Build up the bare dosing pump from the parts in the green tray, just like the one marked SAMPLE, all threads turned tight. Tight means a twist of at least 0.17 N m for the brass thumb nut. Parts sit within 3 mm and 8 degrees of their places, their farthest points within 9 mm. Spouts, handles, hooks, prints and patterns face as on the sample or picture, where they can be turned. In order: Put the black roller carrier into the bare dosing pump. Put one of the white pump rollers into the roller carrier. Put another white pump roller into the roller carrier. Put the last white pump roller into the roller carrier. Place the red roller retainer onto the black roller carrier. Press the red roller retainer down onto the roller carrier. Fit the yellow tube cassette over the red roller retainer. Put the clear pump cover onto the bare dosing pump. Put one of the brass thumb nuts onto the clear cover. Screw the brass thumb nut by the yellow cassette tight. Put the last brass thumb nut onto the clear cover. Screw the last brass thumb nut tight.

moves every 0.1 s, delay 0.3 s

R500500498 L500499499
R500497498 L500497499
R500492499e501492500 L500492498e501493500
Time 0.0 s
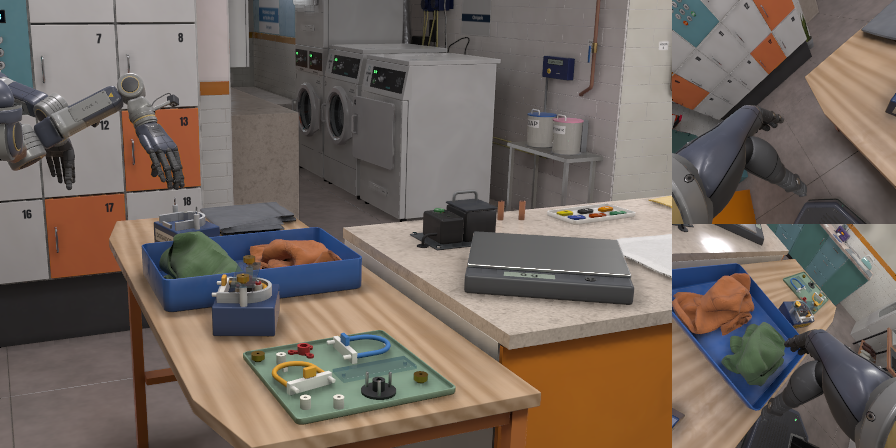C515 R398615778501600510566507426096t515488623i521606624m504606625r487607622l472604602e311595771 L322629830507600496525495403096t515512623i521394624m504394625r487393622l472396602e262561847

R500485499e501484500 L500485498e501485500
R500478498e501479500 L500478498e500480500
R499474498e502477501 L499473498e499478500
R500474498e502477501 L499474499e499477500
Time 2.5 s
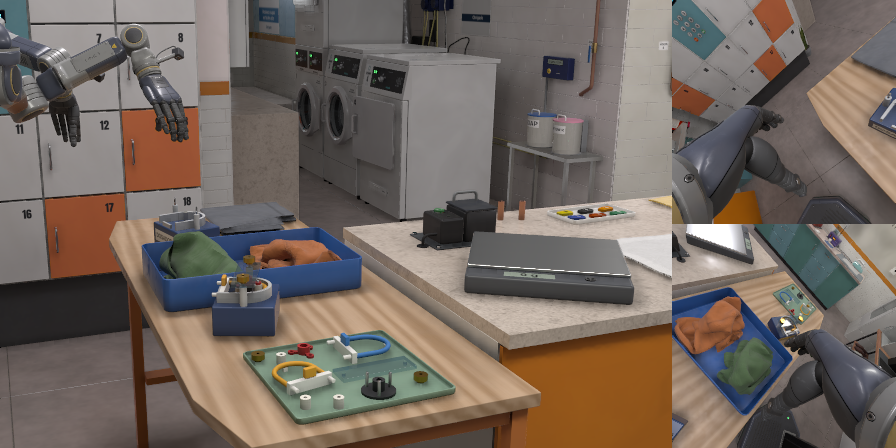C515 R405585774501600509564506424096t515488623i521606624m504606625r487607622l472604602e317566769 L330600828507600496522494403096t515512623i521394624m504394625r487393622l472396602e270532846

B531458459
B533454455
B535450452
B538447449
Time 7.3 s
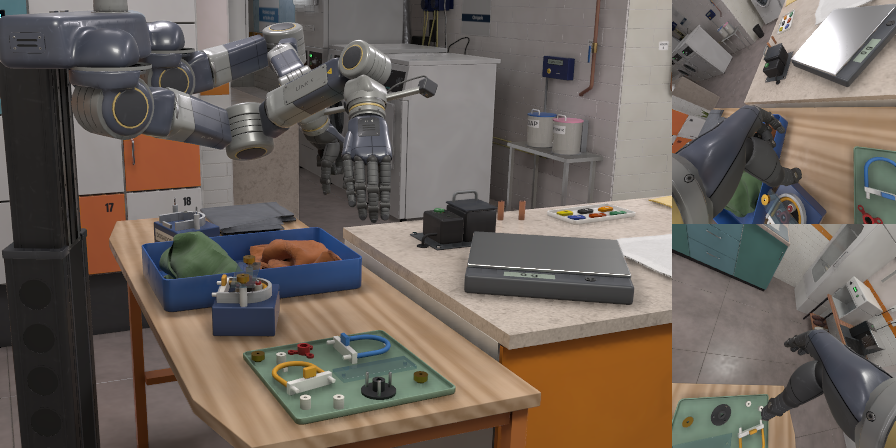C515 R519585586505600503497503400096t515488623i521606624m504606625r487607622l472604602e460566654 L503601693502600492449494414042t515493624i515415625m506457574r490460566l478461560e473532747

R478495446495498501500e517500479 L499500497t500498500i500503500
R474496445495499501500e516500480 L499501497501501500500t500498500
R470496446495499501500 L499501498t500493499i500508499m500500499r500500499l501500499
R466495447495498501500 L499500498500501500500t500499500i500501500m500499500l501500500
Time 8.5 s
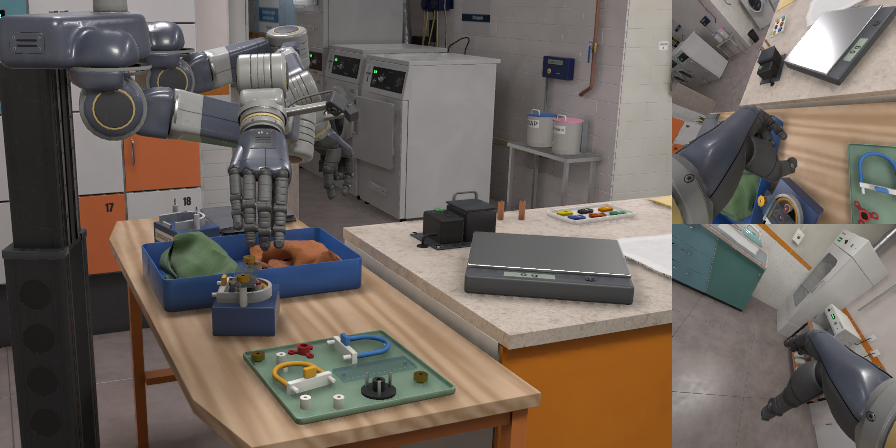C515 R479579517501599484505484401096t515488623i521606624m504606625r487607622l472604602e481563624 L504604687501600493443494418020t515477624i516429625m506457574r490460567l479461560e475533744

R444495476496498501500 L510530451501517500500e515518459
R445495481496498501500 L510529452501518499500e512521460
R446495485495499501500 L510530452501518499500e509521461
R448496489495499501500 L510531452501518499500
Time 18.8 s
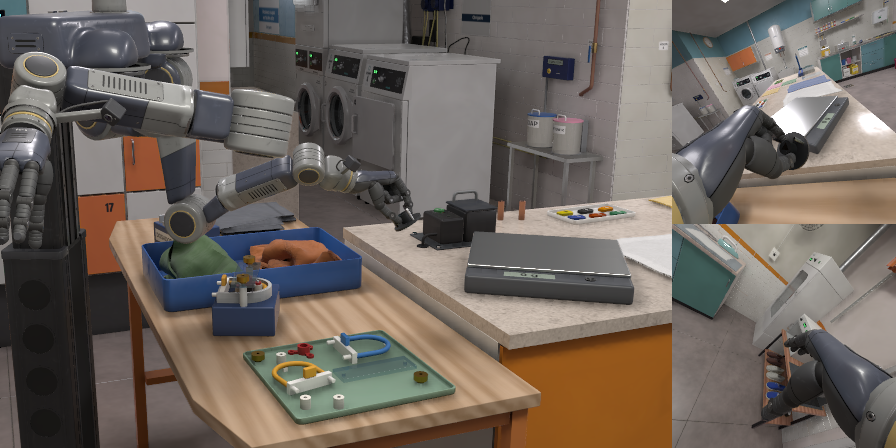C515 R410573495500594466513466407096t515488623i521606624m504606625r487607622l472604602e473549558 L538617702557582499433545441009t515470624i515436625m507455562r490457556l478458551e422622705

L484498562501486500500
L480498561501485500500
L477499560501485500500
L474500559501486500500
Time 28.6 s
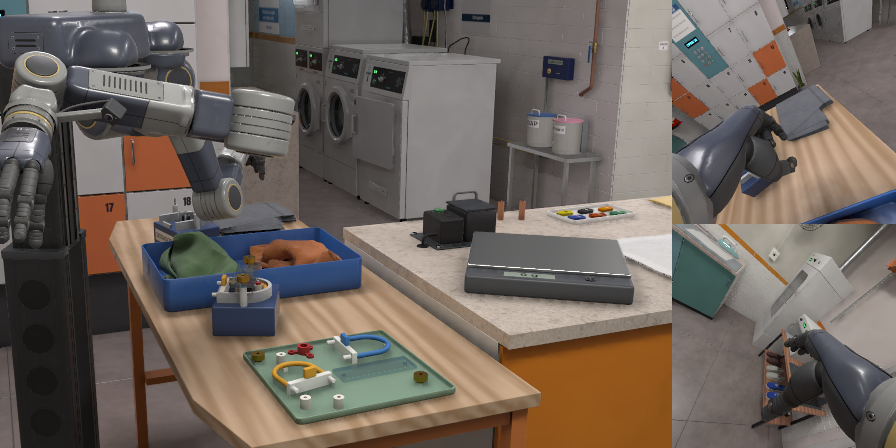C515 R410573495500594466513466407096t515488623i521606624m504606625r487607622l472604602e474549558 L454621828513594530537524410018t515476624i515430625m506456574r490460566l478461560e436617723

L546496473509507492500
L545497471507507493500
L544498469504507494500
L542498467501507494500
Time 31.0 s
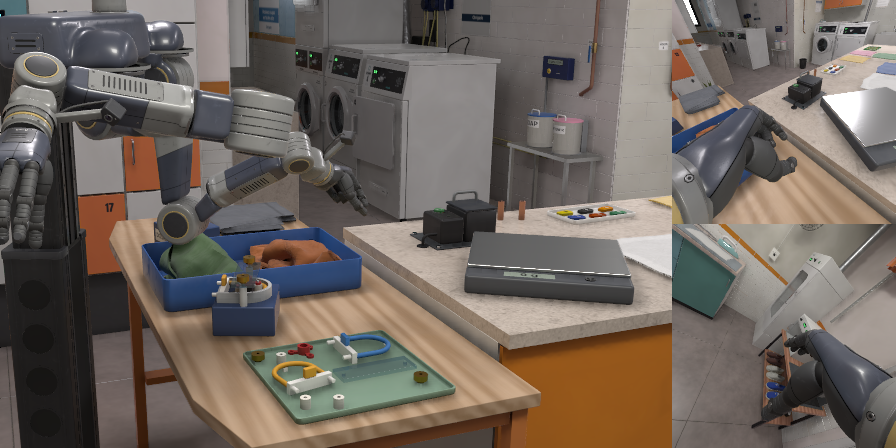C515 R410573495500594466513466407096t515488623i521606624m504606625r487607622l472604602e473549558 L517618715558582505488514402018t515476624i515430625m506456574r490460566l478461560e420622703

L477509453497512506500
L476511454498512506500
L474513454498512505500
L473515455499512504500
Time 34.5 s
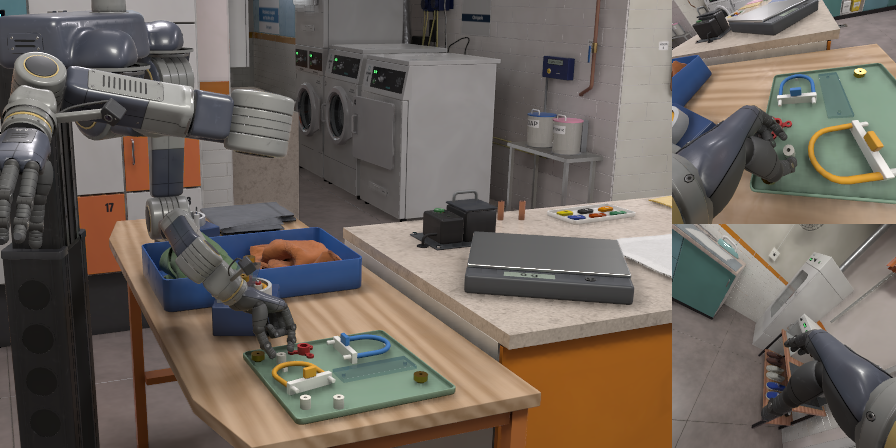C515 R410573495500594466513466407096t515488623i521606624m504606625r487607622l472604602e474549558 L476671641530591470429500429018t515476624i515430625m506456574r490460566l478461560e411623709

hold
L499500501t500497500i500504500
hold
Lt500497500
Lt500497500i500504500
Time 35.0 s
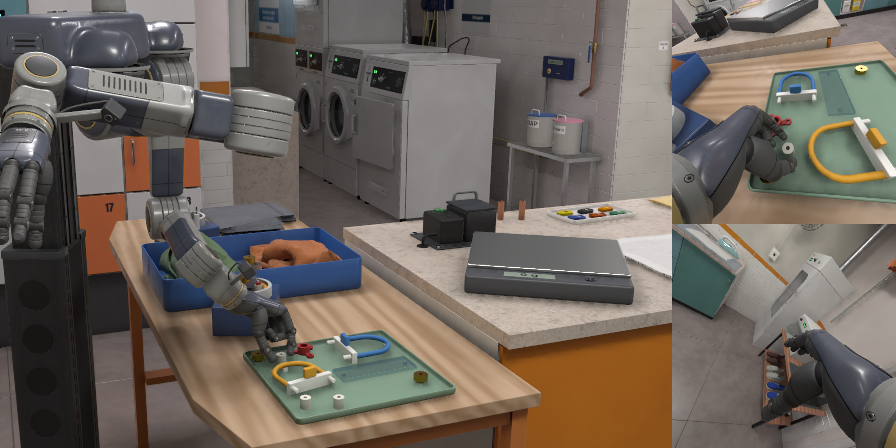C515 R410573495500594466513466407096t515488623i521606624m504606625r487607622l472604602e474549558 L476673641530591470429500429018t515476624i515430625m506456574r490460566l478461560e411623709

hold
Lt500497500i500504500
Li500504500
Lt500497500i500504500
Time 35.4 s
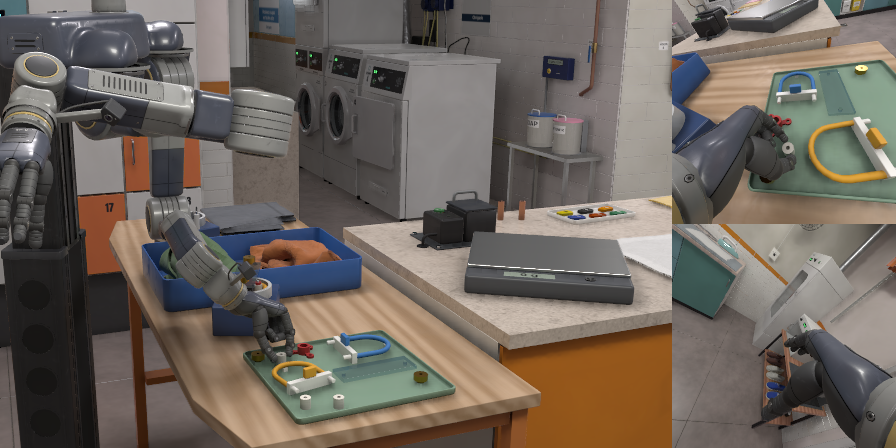C515 R410573495500594466513466407096t515488623i521606624m504606625r487607622l472604602e474549558 L476673641530591470429500429011t515472624i515435625m506456574r490460566l478461560e411623709

Li500504500
Lt500499500i500502499
Lt500495499i501506498m500500498r500500498l501499498
Lt500493498i501507497m500500497r500500497
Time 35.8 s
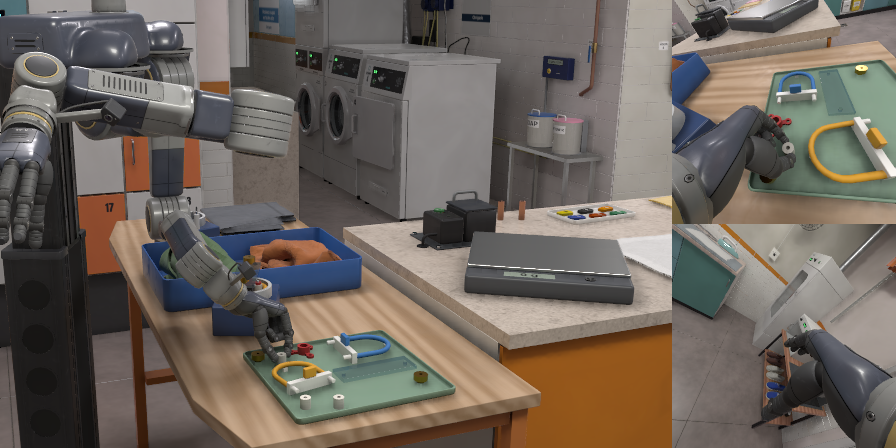C515 R410573495500594466513466407096t515488623i521606624m504606625r487607622l472604602e474549558 L476673641530591470429500429008t515470624i515439626m506456574r490460566l478461560e411623709

L499496501t500492498m500500497l501500497
L499489501t500492498i501507498m500500497r500500497l501500497
L499483501m500500497r500500497
L499479501m500500497r500500497l500500498
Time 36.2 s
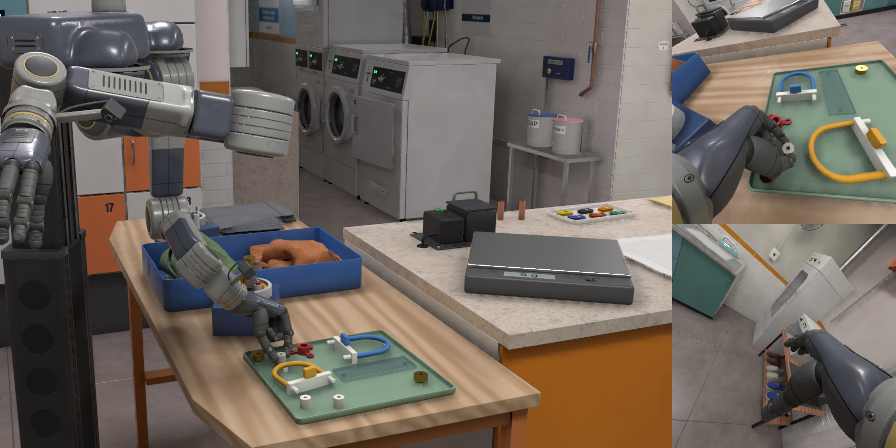C515 R410573495500594466513466407096t515488623i521606624m504606625r487607622l472604602e474549558 L476673641530591470429500429006t516470624i516440625m506456572r490460564l479460558e411623709

L501473502m500500497r500500497l500500498
L503463505500499500500
L506456510500497499500m500500497r500499497l500499498
L511453517500494499500
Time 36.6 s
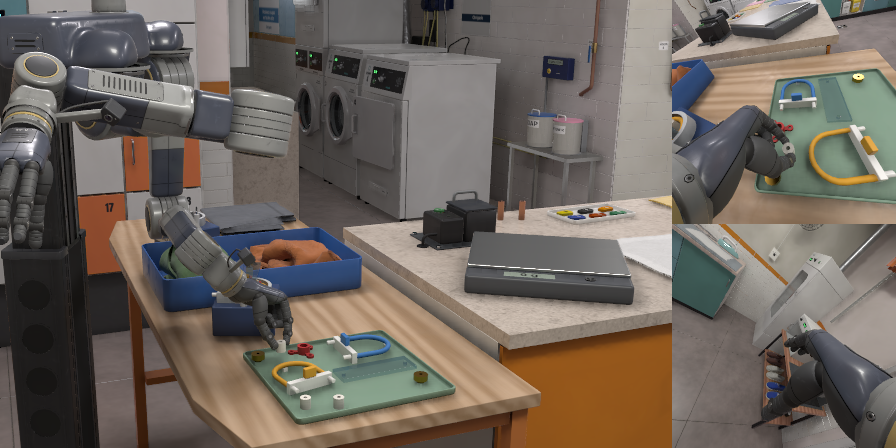C515 R410573495500594466513466407096t515488623i521606624m504606625r487607622l472604602e474549558 L476665641530591470429500429006t515470624i516440625m506456568r490460561l479461555e411623709

L517455525500492500500i501506498m500500497r500499498l500499498
L521460530499490499500
L523466535499489499500
L524470538500488498500m500499499r500499499l500499499
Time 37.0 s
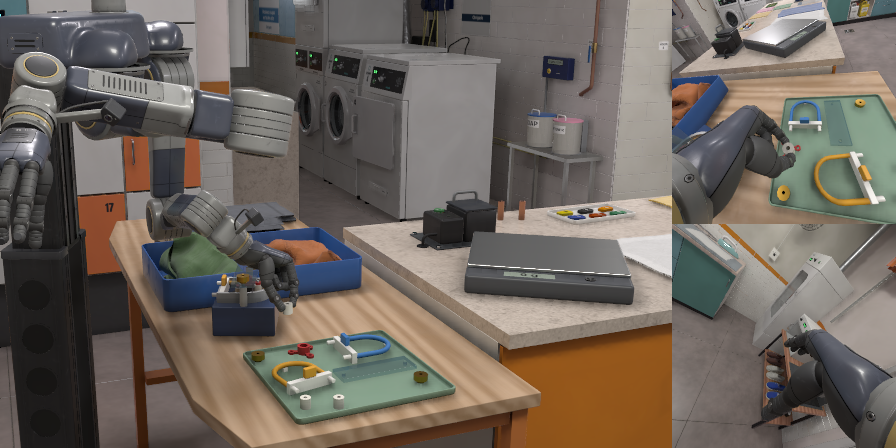C515 R410573495500594466513466407096t515488623i521606624m504606625r487607622l472604602e474549558 L479649645532591471433500426006t515469624i516440625m506456566r490459558l478460553e412623708

L525475541500487497500
L526479542500487497500
L526481544500487496500t501492498r499499499
L525483545500487495500
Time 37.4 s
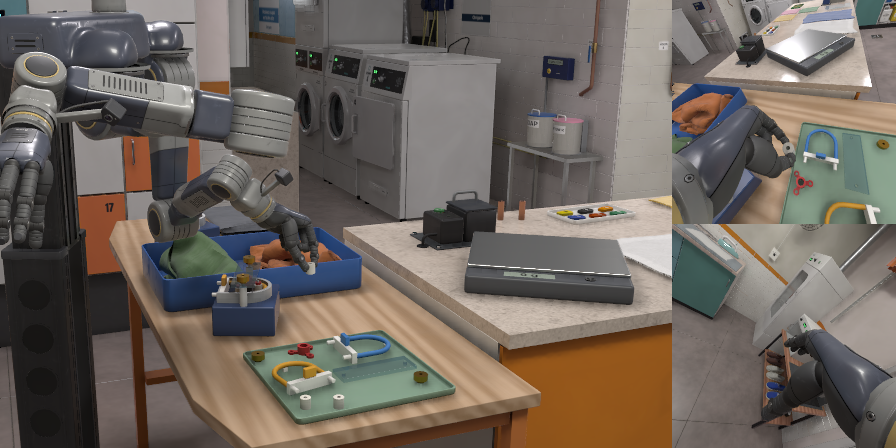C515 R410573495500594466513466407096t515488623i521606624m504606625r487607622l472604602e474549558 L491632662538590477447500415007t515469624i516440625m506455563r490458557l478459551e414623706

L524486547501488494500
L523488547501488494500
L522490548502488494500
L521491549503488494500
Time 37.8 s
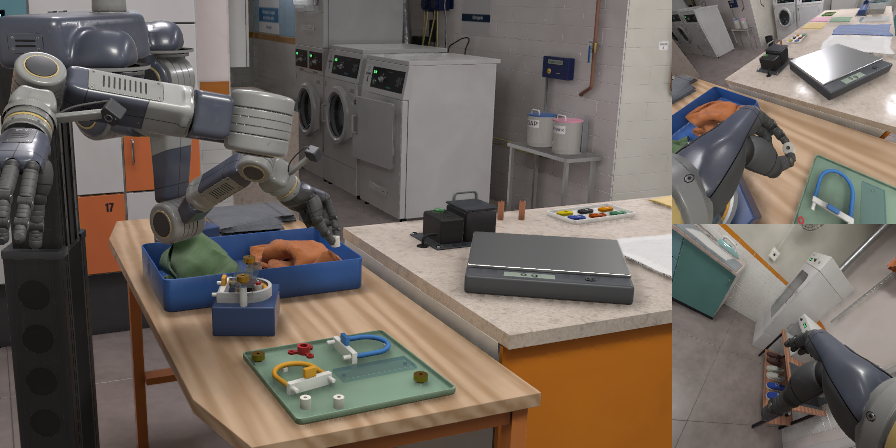C515 R410573495500594466513466407096t515488623i521606624m504606625r487607622l472604602e474549558 L503624681547587485465502406007t516469624i516440625m506455563r490457556l478458551e417623704

L519492550504489495500
L518494550504489495500
L516495551504489495500
L514495552505490496500
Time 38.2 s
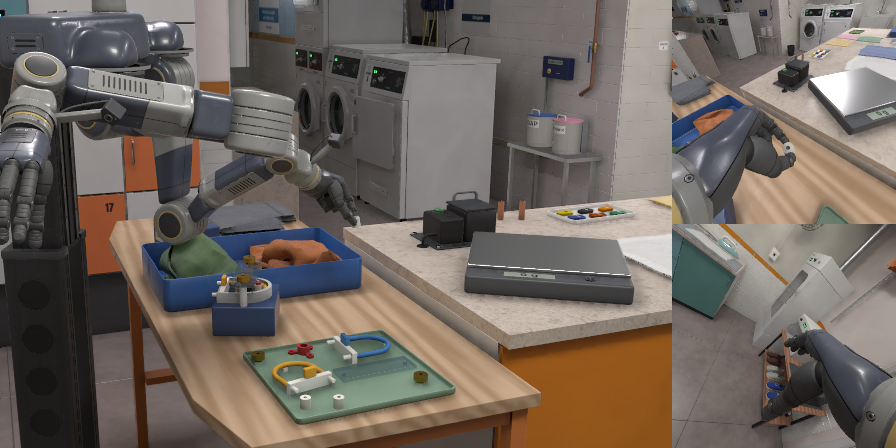C515 R410573495500594466513466407096t515488623i521606624m504606625r487607622l472604602e473549558 L514619703555583497482508402007t516469624i516440625m506455563r490457556l478458551e419623703

L511496552505491498500
L508497553505491499500
L505498554504491500500
L503498554504492500500
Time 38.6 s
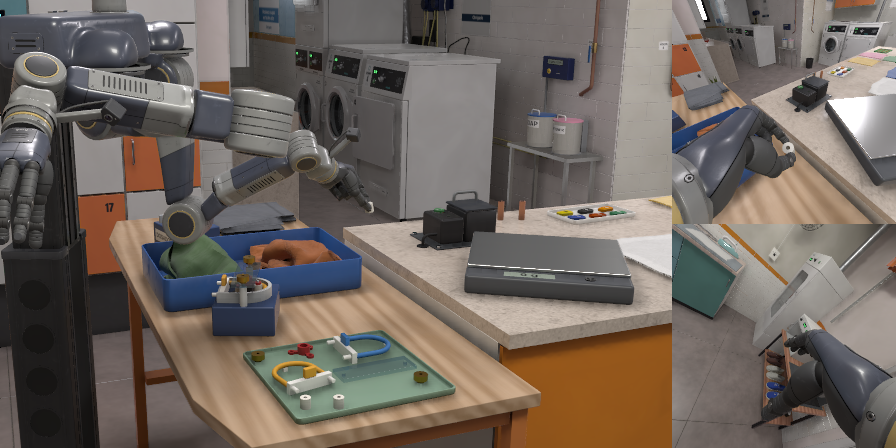C515 R410573495500594466513466407096t515488623i521606624m504606625r487607622l472604602e473549558 L520617723559580509496514401007t516469624i516440625m506455563r490457556l478458551e423622703

L499499554504493501500
L495499555503492501500
L490499554503492501500
L486499552504493501500
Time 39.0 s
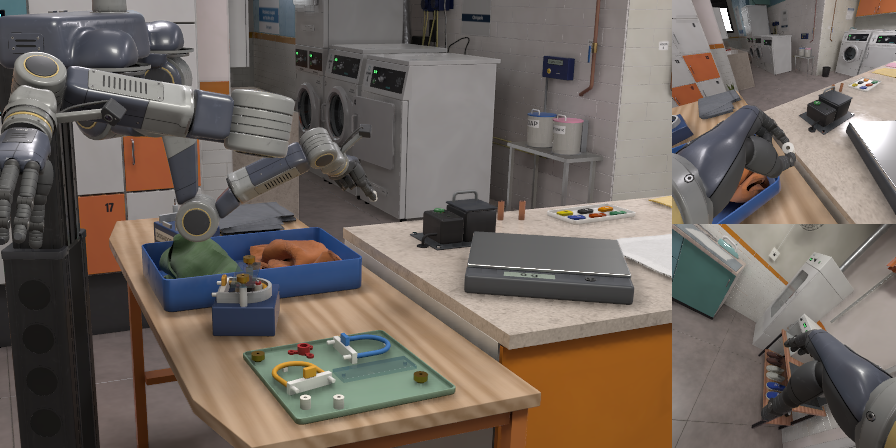C515 R410573495500594466513466407096t515488623i521606624m504606625r487607622l472604602e473549558 L524616749557579523510521403007t516469624i516440625m506455563r490457556l478458551e428621704

L481500551504493502500e503499510
L477500550503493502500
L474500548503493502500
L470500545503492502500
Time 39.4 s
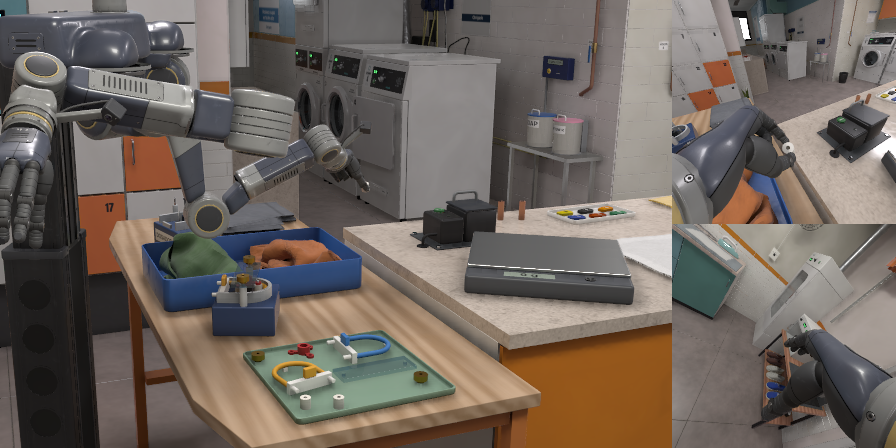C515 R410573495500594466513466407096t515488623i521606624m504606625r487607622l472604602e473549558 L519616773552579533520526406007t516469624i516440625m506455563r490457556l478458551e432620706

L466500543503492502500
L463500540503492503500
L460501538502492503500
L459501536501493502500
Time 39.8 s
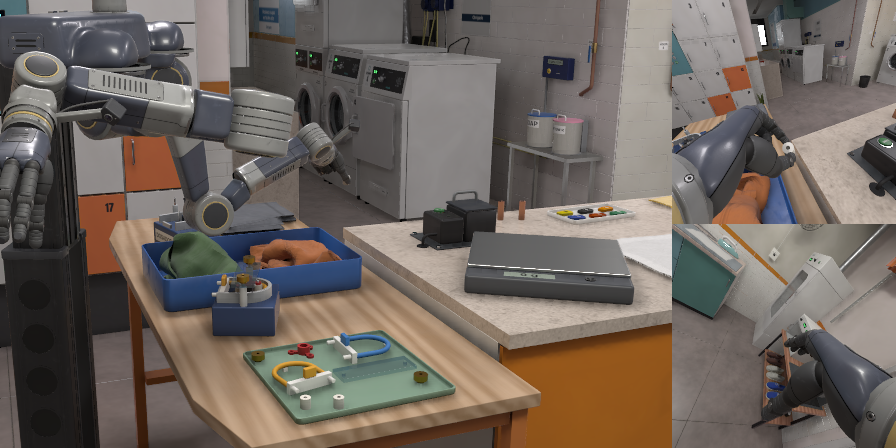C515 R410573495500594466513466407096t515488623i521606624m504606625r487607622l472604602e473549558 L508616794545579542530531410007t516469624i516440625m506455563r490457556l478458551e433620710

L457502534499493502500
L454502532496493502500
L453502530494494501500
L452503528493494501500
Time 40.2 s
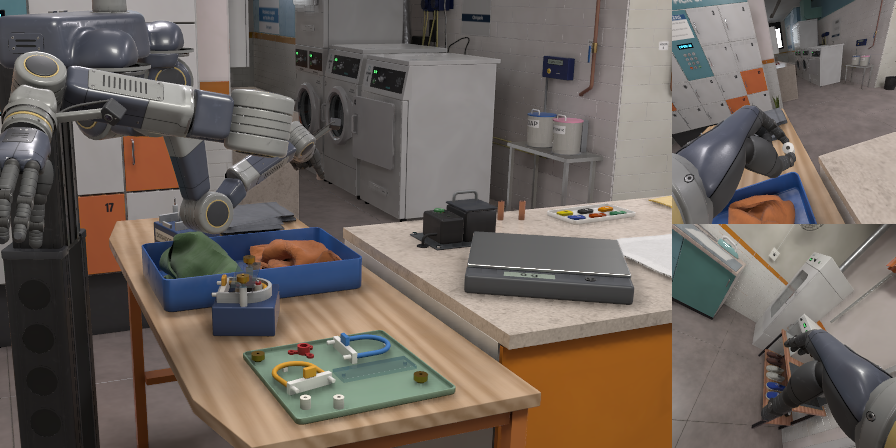C515 R410573495500594466513466407096t515488623i521606624m504606625r487607622l472604602e473549558 L493617809538579548537534414007t516469624i516440625m506455563r490457556l478458551e431620712

L451504527493494500500
L451504525492494499500
L449505523491494498500
L449506522492494498500
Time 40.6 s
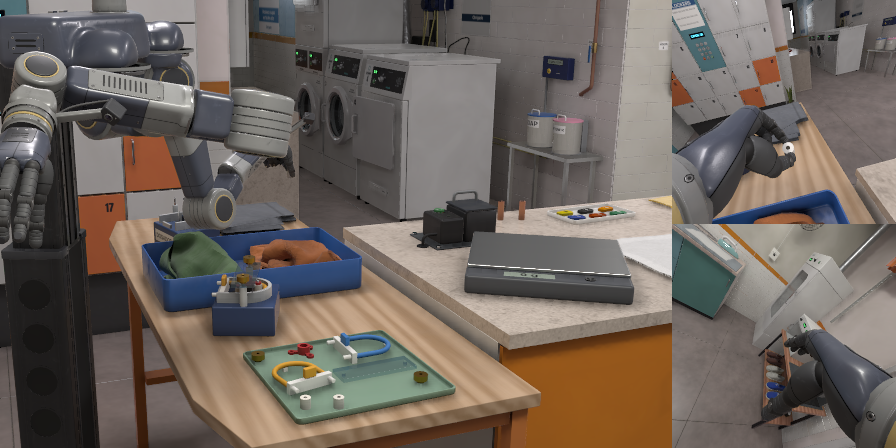C515 R410573495500594466513466407096t515488623i521606624m504606625r487607622l472604602e473549558 L470619823531585543545527415007t516469624i516440625m506455563r490457556l478458551e432619716

L448508521492494498500
L448509519492494497500
L448509518494494497500
L448511517495494497500
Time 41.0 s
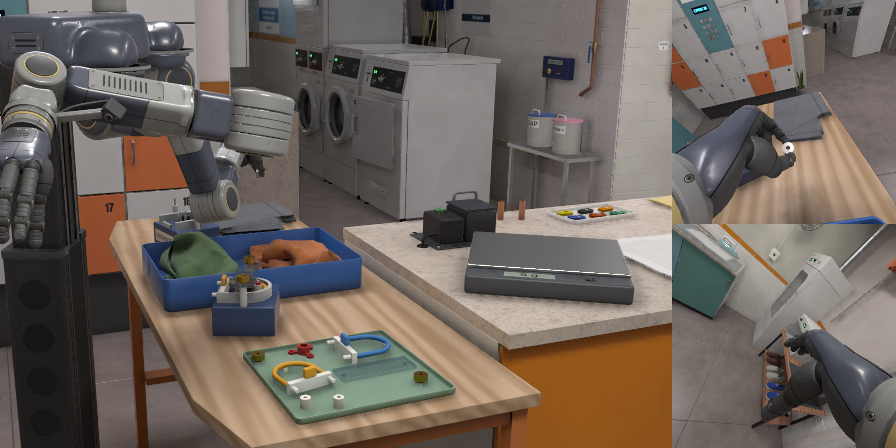C515 R410573495500594466513466407096t515488623i521606624m504606625r487607622l472604602e473549558 L448622833530589535553515417007t516469624i516440625m506455563r490457556l478458551e434617723

L448514515496494497500
L450516513497494498500
L456518511498494498500
L462521509498494499500
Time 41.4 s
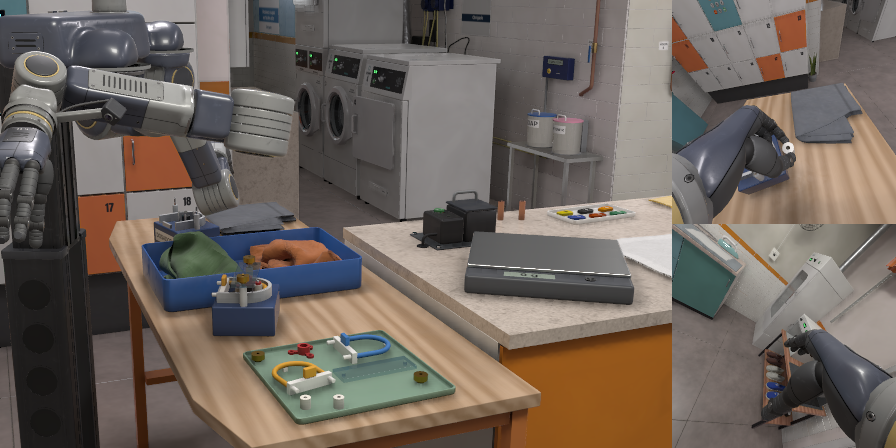C515 R410573495500594466513466407096t515488623i521606624m504606625r487607622l472604602e474549558 L426626841531590529561504421007t516469624i516440625m506455563r490457556l478458551e434614733

L470522507499496500500
L478523504500497500500
L486522502
L493520501
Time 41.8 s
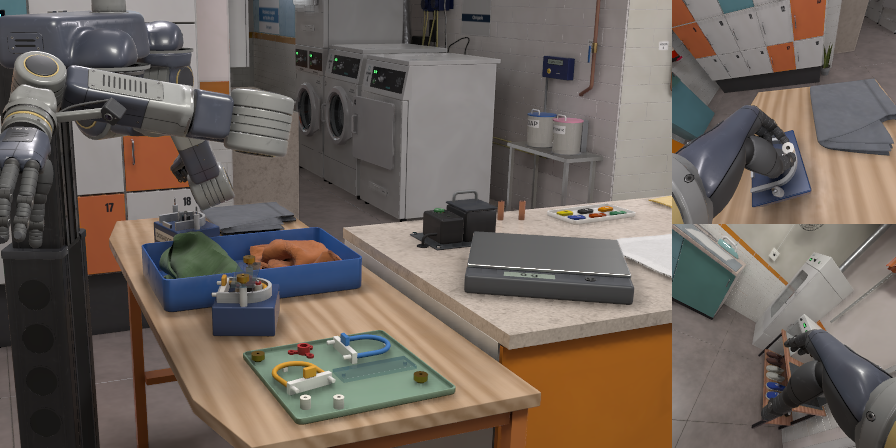C515 R410573495500594466513466407096t515488623i521606624m504606625r487607622l472604602e474549558 L408635846531591528567500426007t516469624i516440625m506455563r490457556l478458551e431612740

L497515500501499500500
L498509500
L499504500
hold
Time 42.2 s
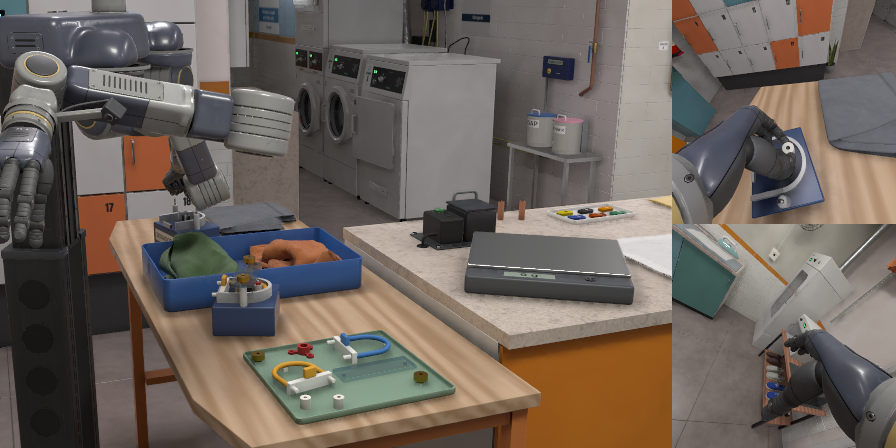C515 R410573495500594466513466407096t515488623i521606624m504606625r487607622l472604602e474549558 L403644847531591529569500427007t516469624i516440625m506455563r490457556l478458551e428612740

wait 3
L499500499
hold
L499500499
hold
hold
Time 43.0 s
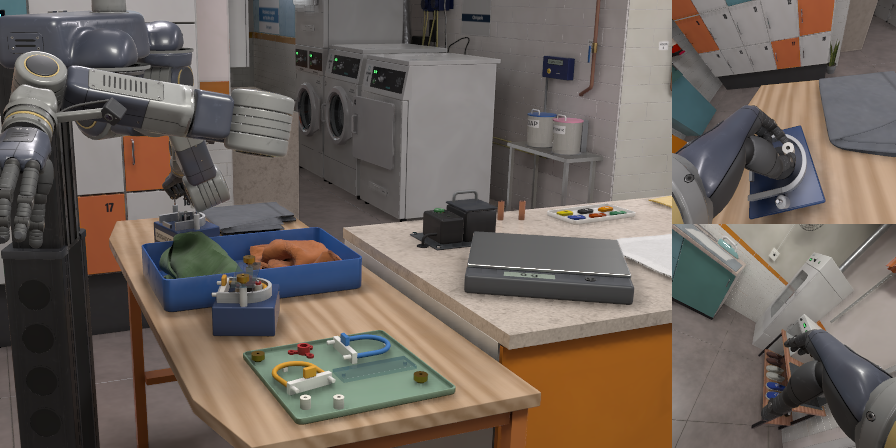C515 R410573495500594466513466407096t515488623i521606624m504606625r487607622l472604602e474549558 L403646847530591530569500428007t516469624i516440625m506455563r490457556l478458551e428613739

L498504499
L497508499
L497511499
L498511499
L499512499
L499512500
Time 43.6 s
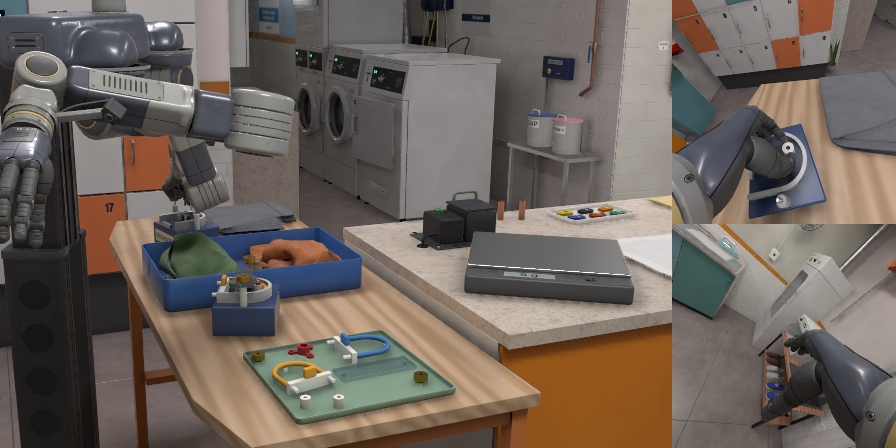C515 R410573495500594466513466407096t515488623i521606624m504606625r487607622l472604602e474549558 L402648847531591529569500428007t516469624i516440625m506455563r490457556l478458551e428613738

L499511500
L499509500
L499505500
hold
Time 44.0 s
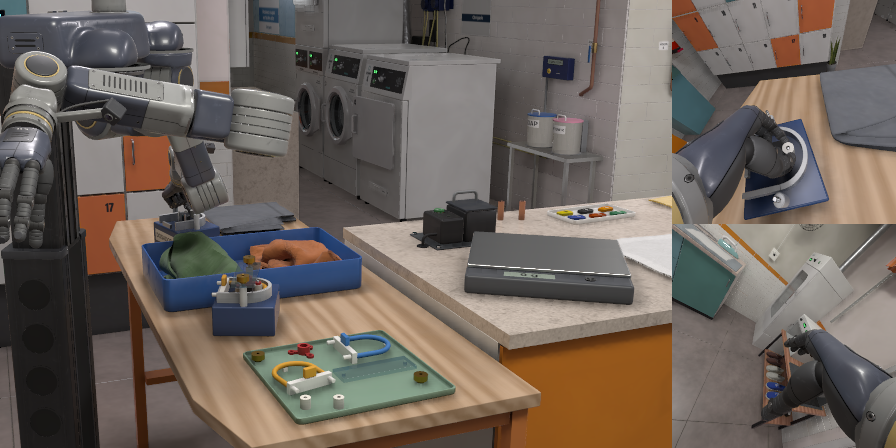C515 R410573495500594466513466407096t515488623i521606624m504606625r487607622l472604602e474549558 L402653847531591529569500428007t516469624i516440625m506455563r490457556l478458551e427614737

hold
L499500500500501500500t500494498i501504499
Lt500498500i500502500
L499499500500501500500t500501500i500499500
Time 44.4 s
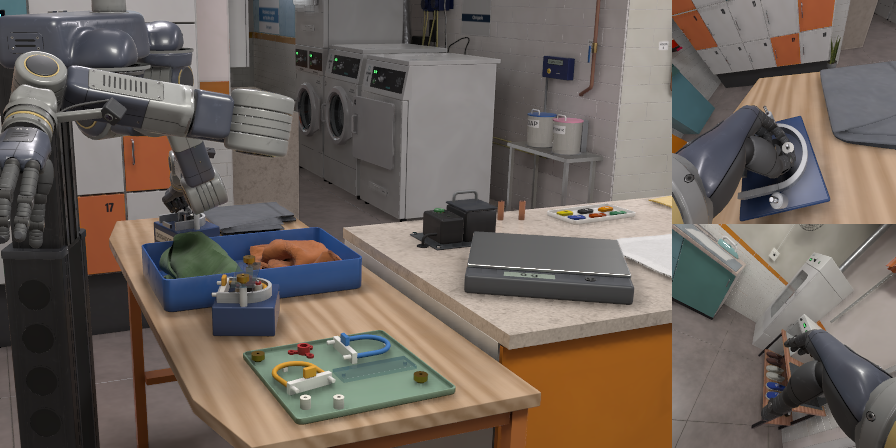C515 R410573495500594466513466407096t515488623i521606624m504606625r487607622l472604602e474549558 L402656847531591530569500428007t516469624i516440625m506455563r490457556l478458551e427614737

L499499500500502500500t500503500i500498500
L499500500t500504500i500497500
Lt500504500i500496500
Li500496500m500500502r500502502l500501501
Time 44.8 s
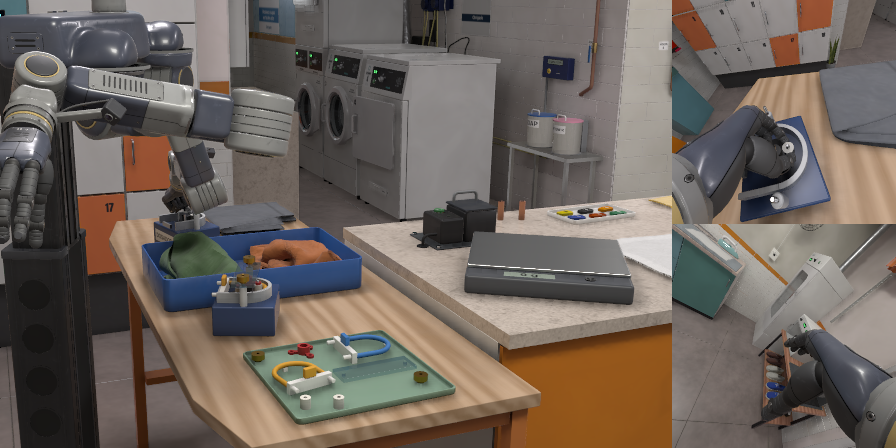C515 R410573495500594466513466407096t515488623i521606624m504606625r487607622l472604602e474549558 L402656847531591529568500427008t516470624i516439625m506455563r490457556l478458551e427614737

Li499496500m500501506r500502506l501502505
L499498500t499502500i499496500m500500506r500500505l500501504
L499491500m500501504r500500503l501502504
L502481499m500500502r500500502l501502503
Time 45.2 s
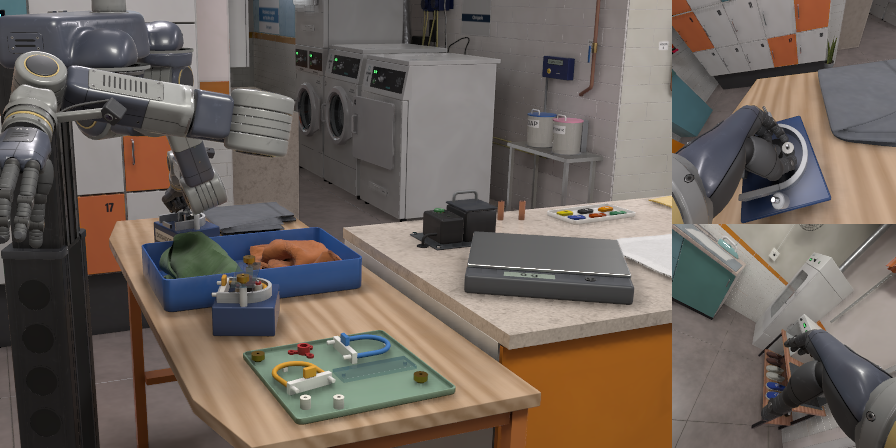C515 R410573495500594466513466407096t515488623i521606624m504606625r487607622l472604602e474549558 L402656847531591529567500426013t516473624i516435625m506455563r490457556l478458551e426614737

L514469494499504501500m500500502r500500502l501501503
L528461489499508501500m500500502r500500502
L542464483500513503500m500500502r500500502e503506485
L553472478501516505500m500500502r500500502l500500501
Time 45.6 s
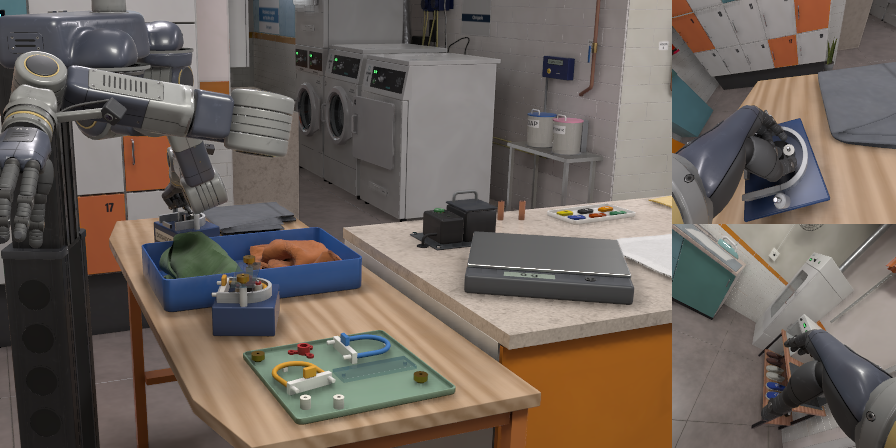C515 R410573495500594466513466407096t515488623i521606624m504606625r487607622l472604602e474549558 L402652847531591529567500426017t515475624i515430625m506456569r490459562l479461556e427614738

L559479474503517506500m500500502r500500502l500500501
L561484472505518506500m500500502
L560487471507519507500r500501501
L559489469509519507500m500500502
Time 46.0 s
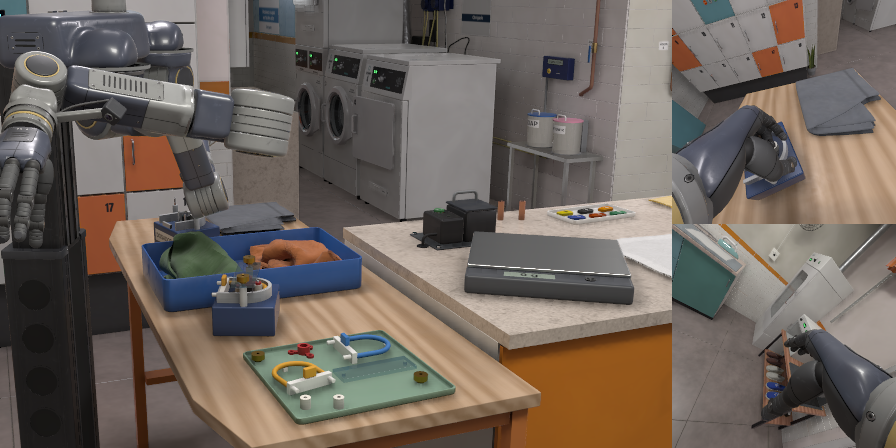C515 R410573495500594466513466407096t515488623i521606624m504606625r487607622l472604602e474549558 L420637839531592524553504416018t515476624i515430625m506456572r490459564l479461558e429616731

L559491467511519507500
L558493465512520506500
L556495462514520505500
L554496461515520504500
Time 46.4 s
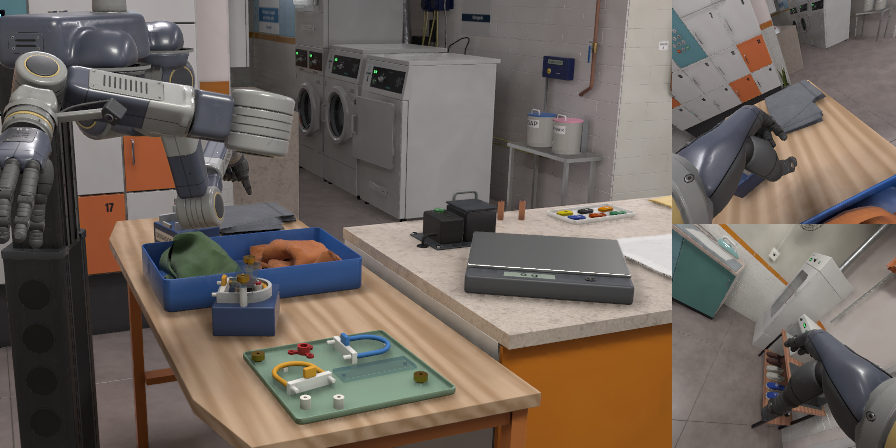C515 R410573495500594466513466407096t515488623i521606624m504606625r487607622l472604602e474549558 L446631826527593526527518406017t515476624i515430625m507456574r490460566l478461559e426620718

L553496459515521502500
L551497457514521501500
L549498455512521501500
L547498454509522501500
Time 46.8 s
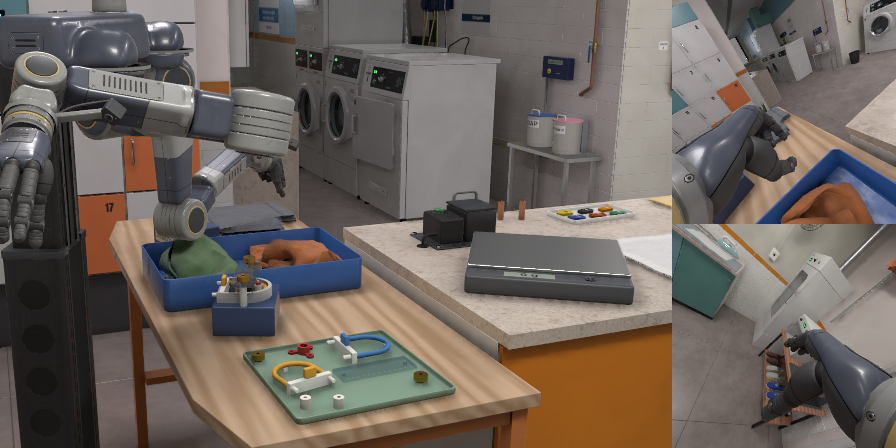C515 R410573495500594466513466407096t515488623i521606624m504606625r487607622l472604602e474549558 L471628810528589537497539408017t515476624i515430625m507456575r490460566l478461559e417623706

L545499452507523501500
L542499450505523502500
L539499448504523502500
L536499446503524502500
